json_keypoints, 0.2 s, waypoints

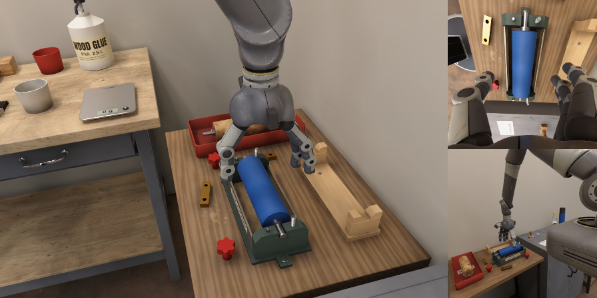R 593 25 134, 0 0 -100, 100 -7 0, 120, tips 0 -72 180, 30 88 178, 0 72 181, -30 88 178. Base. Camera 389 -478 564, 21 79 -58, 95 -30 -7
{"arm": {"points": [593.5, 24.5, 254.4, 523.4, 29.2, 134.5, 663.5, 19.8, 134.4], "thumb": [0.0, -71.8, 179.7], "index": [30.3, 87.5, 177.7], "middle": [0.0, 71.9, 181.3], "ring": [-30.3, 87.8, 177.7]}, "base": [0.0, 0.0, 0.000]}

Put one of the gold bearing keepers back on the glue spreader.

{"arm": {"points": [593.2, 24.2, 253.8, 506.8, 29.0, 134.0, 678.9, 20.0, 133.6], "thumb": [0.0, -89.8, 176.7], "index": [30.3, 118.5, 161.7], "middle": [0.0, 90.9, 178.3], "ring": [-30.3, 118.8, 161.7]}}
